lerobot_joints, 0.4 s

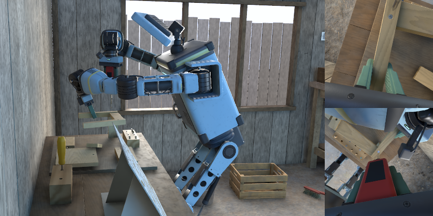R joints 136 13 -84 91 -69 102 -157, 445 -14 1119, -1 -4 -100, 84 -54 1, 42. L joints 109 0 -80 51 97 -105 -121, 535 -6 939, -36 -4 -93, -10 100 -1, 23. Torso joints 417. Base. Camera 626 1995 1405, -21 -95 -21, -98 21 2
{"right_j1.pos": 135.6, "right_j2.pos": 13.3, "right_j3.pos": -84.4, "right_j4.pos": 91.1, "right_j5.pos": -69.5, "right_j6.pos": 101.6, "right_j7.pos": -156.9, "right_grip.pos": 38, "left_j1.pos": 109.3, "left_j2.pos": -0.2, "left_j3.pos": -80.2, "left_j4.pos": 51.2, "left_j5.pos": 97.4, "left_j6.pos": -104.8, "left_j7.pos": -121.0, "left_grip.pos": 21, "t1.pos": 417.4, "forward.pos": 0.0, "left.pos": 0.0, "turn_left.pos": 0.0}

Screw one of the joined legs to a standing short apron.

{"right_j1.pos": 135.2, "right_j2.pos": 13.3, "right_j3.pos": -84.4, "right_j4.pos": 91.0, "right_j5.pos": -69.4, "right_j6.pos": 101.5, "right_j7.pos": -157.0, "right_grip.pos": 27, "left_j1.pos": 109.3, "left_j2.pos": -0.1, "left_j3.pos": -80.4, "left_j4.pos": 51.6, "left_j5.pos": 97.1, "left_j6.pos": -104.6, "left_j7.pos": -120.7, "left_grip.pos": 9, "t1.pos": 417.3, "forward.pos": 0.1, "left.pos": 0.3, "turn_left.pos": 0.0}
